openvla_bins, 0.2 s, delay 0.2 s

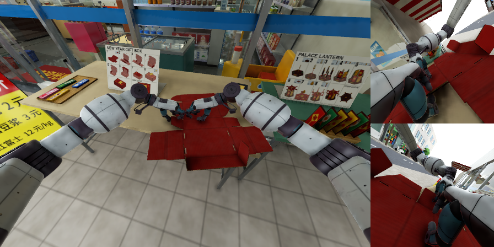R 50 -29 732, -37 62 69, -93 -25 -28, 14, tips 24 33 133, 26 81 135, 8 54 93. L -47 -24 730, 37 63 68, -93 25 27, 2, tips 25 -42 130, 27 -75 131, 9 -54 82. Base. Head 0 48. Camera 1345, 0 -67 -74

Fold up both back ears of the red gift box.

130 117 116 128 131 126 31 128 127 128 128 131 128 128 128 128 125 117 116 128 126 130 37 127 133 130 127 124 129 128 128 128 128 128 128 128 128
